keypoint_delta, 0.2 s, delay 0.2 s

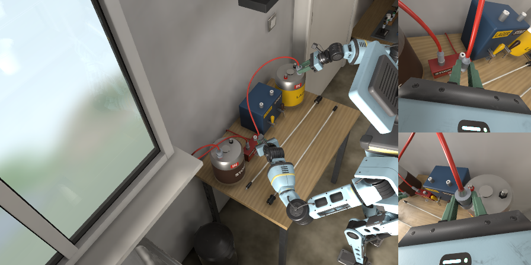R 334 1436 1520, -82 56 13, 18 4 98, 32. L 81 1585 1168, -25 52 82, 94 -8 34, 16. Base. Camera 2525, -12 78 62, 99 16 0

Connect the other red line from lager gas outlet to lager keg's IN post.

R434520497495479568511475543 L505519578425483485459479487 B500500500
